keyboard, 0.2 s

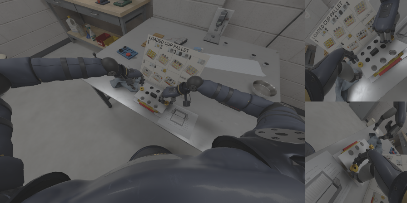R 90 556 327, 0 100 0, -96 0 27, 22, tips 15 28 124, 24 66 125, 6 66 124, -10 40 59, -21 39 53. L -91 477 399, 0 100 0, -71 0 -71, 37, tips 15 -21 124, 24 -73 126, 6 -73 125, -10 -40 66, -21 -39 60. Base. Camera 1357, 0 86 51, 100 0 0

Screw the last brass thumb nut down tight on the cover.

R> e20 x15 ring 0 1 -1 little 0 1 -1 L> x1
